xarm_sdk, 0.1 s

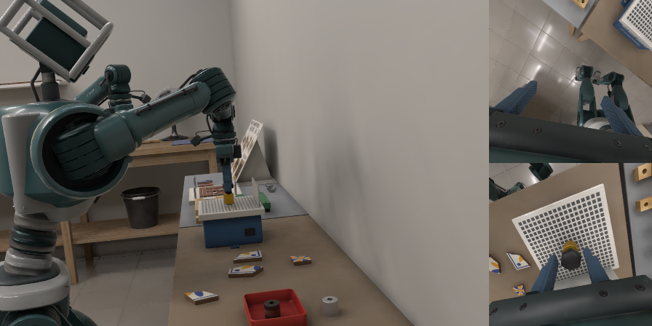R 477 83 156, 0 0 -100, 46 89 0, 44. L 252 308 285, 0 0 -100, 0 -100 0, 110. Base. Camera -93 -1206 422, 43 89 -14, 89 -45 -8
right.set_servo_cartesian([477.1, 82.5, 155.7, 179.9, -0.3, 152.8])
right.set_gripper_position(341)
left.set_servo_cartesian([251.9, 308.2, 285.2, 179.9, 0.2, 0.1])
left.set_gripper_position(850)
base.move(0.0, 0.0, 0.0)

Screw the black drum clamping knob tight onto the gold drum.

right.set_servo_cartesian([477.2, 83.5, 155.7, 179.9, 0.1, 183.8])
left.set_servo_cartesian([251.8, 308.7, 284.8, 179.9, 0.2, 0.1])
